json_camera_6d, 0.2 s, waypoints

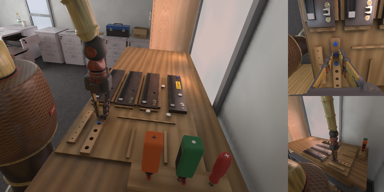R -182 73 665, -7 83 56, 99 11 -5, 22. Base. Camera 487, 6 -83 -55
{"arm": {"position": [-0.182, 0.073, 0.665], "rotation": [0.108, -0.548, 0.829, 0.992, 0.114, -0.054], "gripper": 0.022}, "base": [0.000, 0.000, 0.000]}

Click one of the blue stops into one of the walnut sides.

{"arm": {"position": [-0.181, 0.072, 0.665], "rotation": [0.105, -0.551, 0.828, 0.993, 0.110, -0.053], "gripper": 0.007}, "base": [0.000, 0.000, 0.000]}
